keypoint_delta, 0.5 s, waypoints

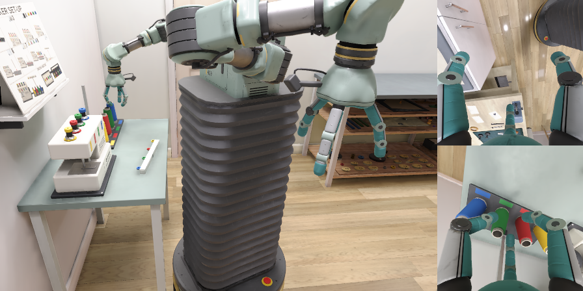R -488 538 1476, -2 100 0, 3 0 -100, 48, tips 0 -32 146, 27 16 146, -27 16 146. L 214 252 491, 0 100 0, -46 0 89, 142, tips 0 82 147, 71 -41 147, -71 -41 147. Base. Camera 698, 2 46 89, 100 -3 0

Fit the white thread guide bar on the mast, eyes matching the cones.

R588540380462500490546500510t500500500i500500500m501500500 L500500499499500501499501501 B500500500
